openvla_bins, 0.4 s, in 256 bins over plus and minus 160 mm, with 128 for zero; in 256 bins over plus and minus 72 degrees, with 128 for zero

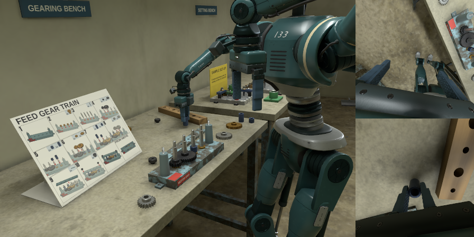R 38 0 1465, 6 95 30, 57 -29 77, 26. L 171 -47 726, 6 95 30, -19 -29 94, 110. Base. Camera 492, -6 -95 -30

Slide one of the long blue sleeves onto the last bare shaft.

131 101 77 128 128 128 1 128 128 128 128 128 128 255 128 128 128
